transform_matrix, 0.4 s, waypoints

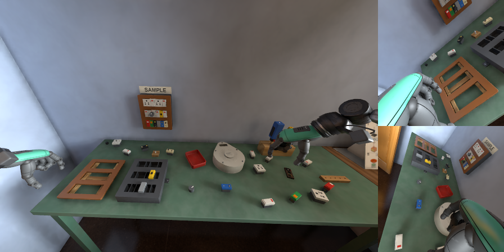R 409 -419 241, -2 -1 -100, 64 77 -2, 43, tips 15 7 125, 15 87 125, 6 44 74, -10 40 66, -22 39 59. L 528 413 173, 0 -2 -100, -97 26 0, 43, tips 15 -7 125, 15 -86 126, 6 -44 74, -10 -40 66, -21 -39 60. Base. Head -11 23. Camera 136 -13 559, 85 -17 -49, -18 -98 2
right matrix: -0.770 0.638 -0.016 0.409 0.638 0.770 -0.014 -0.419 0.004 -0.021 -1.000 0.241; gripper: 0.043; thumb: 0.015 0.007 0.125; index: 0.015 0.087 0.125; middle: 0.006 0.044 0.074; ring: -0.010 0.040 0.066; little: -0.022 0.039 0.059
left matrix: -0.258 -0.966 -0.002 0.528 -0.966 0.258 -0.023 0.413 0.023 -0.004 -1.000 0.173; gripper: 0.043; thumb: 0.015 -0.007 0.125; index: 0.015 -0.086 0.126; middle: 0.006 -0.044 0.074; ring: -0.010 -0.040 0.066; little: -0.021 -0.039 0.060
base: 0.000 0.000 0.000
head: -0.184 0.410

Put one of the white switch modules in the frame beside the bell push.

right matrix: -0.770 0.638 -0.020 0.413 0.638 0.770 -0.010 -0.423 0.009 -0.020 -1.000 0.238; gripper: 0.044; little: -0.021 0.039 0.059
left matrix: -0.259 -0.966 -0.006 0.532 -0.966 0.259 -0.019 0.410 0.020 0.001 -1.000 0.173; index: 0.015 -0.087 0.126; ring: -0.010 -0.041 0.066; little: -0.021 -0.039 0.059
base: 0.049 -0.056 -0.063
